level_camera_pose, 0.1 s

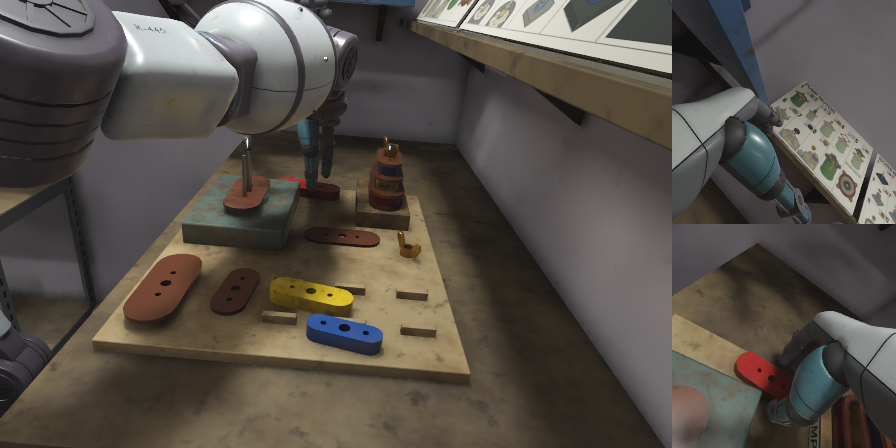R -19 291 819, 1 100 -1, 11 1 99, 58, tips 22 19 153, 30 97 155, 6 97 155. L -74 28 921, 70 -8 -71, -65 34 -68, 119, tips 21 13 152, 30 -130 154, 6 -130 154. Camera 350, 3 43 90, 100 -7 0
R495573455501600499511501599058t500500500i500500500m500500500 L482507480570492429435534432119t500500500i500500500m500500500

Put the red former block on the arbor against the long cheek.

R495573455501600500513500599056t500501500i500499500m500499500
